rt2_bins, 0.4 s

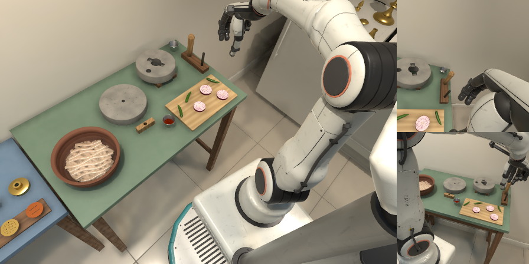R 568 -204 266, -3 6 -100, 95 -30 -4, 69, tips 22 21 177, 33 110 178, 9 111 178, -14 57 94, -30 55 85. Base. Camera 8 381 886, 39 -37 -84, -55 -83 11

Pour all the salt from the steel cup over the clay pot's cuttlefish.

0 200 136 110 135 129 85 141 128 131 128 128 124 128 128 125 128 128 128 127 128 128 128 128 128 128
